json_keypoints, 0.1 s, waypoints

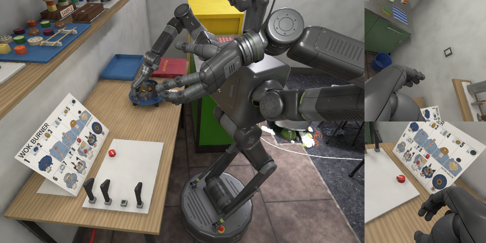R 333 -363 194, 0 32 -95, 100 1 1, 25, tips 15 27 124, 24 66 126, 6 66 126, -10 40 66, -22 39 60. L 379 216 684, 68 -72 -16, -63 -68 37, 96, tips 15 12 123, 21 -106 124, 4 -106 125, -13 -107 122, -28 -104 102. Base. Camera 527 593 901, -30 -67 -68, -91 42 -1
{"right": {"points": [333.2, -401.4, 307.7, 310.9, -363.1, 194.0, 355.5, -362.4, 194.2], "thumb": [14.8, 26.8, 123.9], "index": [23.9, 66.4, 125.7], "middle": [6.5, 66.4, 125.8], "ring": [-9.9, 40.3, 65.8], "little": [-21.7, 39.4, 59.7]}, "left": {"points": [297.4, 302.3, 703.7, 341.9, 176.7, 705.3, 415.4, 255.8, 662.9], "thumb": [15.0, 12.0, 123.1], "index": [21.1, -105.6, 124.2], "middle": [3.9, -106.2, 125.3], "ring": [-12.6, -106.9, 121.5], "little": [-28.1, -104.4, 102.2]}, "base": [0.0, 0.0, 0.000]}

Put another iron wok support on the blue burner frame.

{"right": {"points": [392.5, -323.5, 308.4, 375.1, -281.4, 195.2, 419.5, -285.8, 195.5], "thumb": [14.7, 26.8, 123.8], "middle": [6.4, 67.2, 125.8], "ring": [-9.9, 40.3, 65.3], "little": [-21.4, 39.2, 59.0]}, "left": {"points": [296.9, 301.5, 703.9, 341.7, 176.0, 705.5, 415.0, 255.2, 663.0]}, "base": [-0.6, 0.1, 0.000]}
